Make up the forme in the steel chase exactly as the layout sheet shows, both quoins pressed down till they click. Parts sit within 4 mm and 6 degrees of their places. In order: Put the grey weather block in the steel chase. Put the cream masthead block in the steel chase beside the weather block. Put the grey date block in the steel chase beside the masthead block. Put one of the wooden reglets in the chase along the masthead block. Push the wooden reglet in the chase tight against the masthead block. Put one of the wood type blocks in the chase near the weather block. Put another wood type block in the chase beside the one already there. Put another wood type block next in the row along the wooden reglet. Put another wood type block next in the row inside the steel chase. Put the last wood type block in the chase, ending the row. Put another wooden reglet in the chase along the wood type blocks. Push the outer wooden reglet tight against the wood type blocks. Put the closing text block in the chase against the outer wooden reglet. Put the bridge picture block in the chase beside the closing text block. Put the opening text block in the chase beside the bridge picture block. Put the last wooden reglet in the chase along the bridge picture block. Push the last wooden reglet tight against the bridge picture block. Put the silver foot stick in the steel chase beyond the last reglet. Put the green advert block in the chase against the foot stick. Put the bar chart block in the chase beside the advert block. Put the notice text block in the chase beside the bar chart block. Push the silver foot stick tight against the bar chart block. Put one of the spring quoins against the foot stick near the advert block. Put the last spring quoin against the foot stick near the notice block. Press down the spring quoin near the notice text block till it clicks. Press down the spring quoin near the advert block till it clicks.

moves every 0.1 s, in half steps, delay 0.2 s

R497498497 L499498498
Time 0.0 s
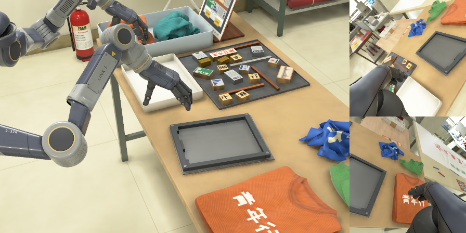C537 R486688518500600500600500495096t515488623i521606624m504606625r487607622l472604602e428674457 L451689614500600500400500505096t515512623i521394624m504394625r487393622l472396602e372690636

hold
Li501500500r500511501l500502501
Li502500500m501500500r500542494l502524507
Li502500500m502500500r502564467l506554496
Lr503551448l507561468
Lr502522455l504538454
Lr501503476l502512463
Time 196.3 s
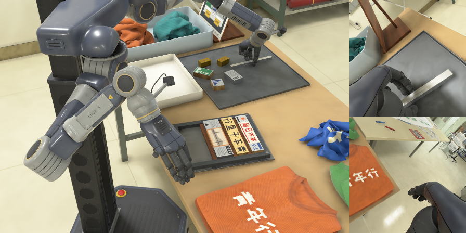C537 R490700466500600500572500431096t515488623i521606624m504606625r487607622l472604602e411697471 L573762696500600500536500407027t515474624i524433625m506432625r490460566l479461559e516671685

Lt500495500i500505500m500505500
Lt500495500m500505500
Lt500495500i500505500m500505500
Lt500493500i500505500m500506500
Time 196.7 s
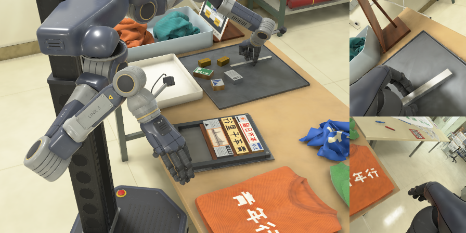C537 R490700466500600500572500431096t515488623i521606624m504606625r487607622l472604602e411697471 L573761696501600500536500407018t515471625i524438625m506438626r490460566l479461559e516671686

Lt500493500i500505500m500506500
Lt500494499i500506500m500501499
Lt501493498i499502499m500502498
Lt501488496i499503498m500504497r500500498l500500499
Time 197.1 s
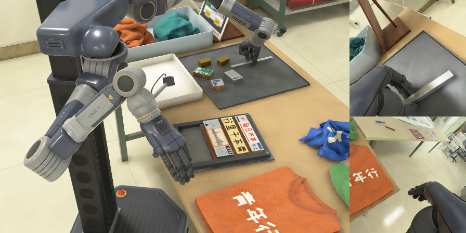C537 R490700466500600500572500431096t515488623i521606624m504606625r487607622l472604602e411697471 L573761696501600500536500407011t515469626i524443626m506443626r490460566l479461559e516671686

Lt501484495i498505497m500506497r500500497l500500497
L496504501m500506498l501500497
Lr500500497
Lr500500497l501499498
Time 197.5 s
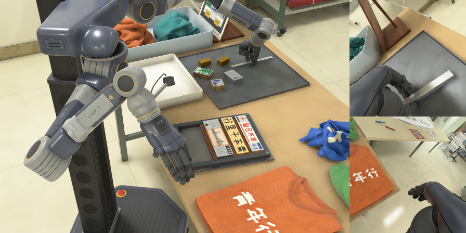C537 R490700466500600500572500431096t515488623i521606624m504606625r487607622l472604602e411697471 L573761696501600500536500407010t515468625i524443625m506443625r490460564l479461557e516671686

Ll500500498
Lr500500497l500500498
L498500501l500500498
L498486501r500499497l500499498
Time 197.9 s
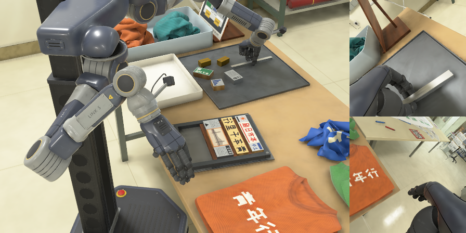C537 R490700466500600500572500431096t515488623i521606624m504606625r487607622l472604602e411697471 L573761696501600500536500407010t515468625i524443625m507443625r490460560l479460555e516671686

L496464499
L496430491500504500500e489450510
L493406476500510500500r499499499l500499498e487432509
L486422439500524500500e491440504
